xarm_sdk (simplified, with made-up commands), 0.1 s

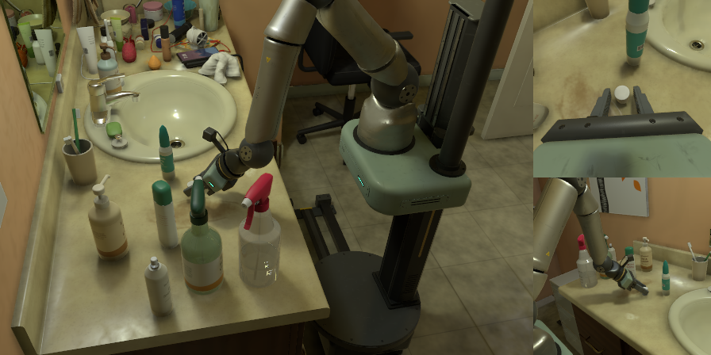R 557 62 27, 61 -40 -68, -55 -84 0, 40. Camera 604 1030 846, -18 -75 -64, -98 21 2
arm.set_servo_cartesian([557.0, 62.0, 27.4, -180.0, -47.0, -33.1])
arm.set_gripper_position(313)

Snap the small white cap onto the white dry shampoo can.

arm.set_servo_cartesian([560.4, 59.6, 23.1, -179.9, -47.0, -33.1])
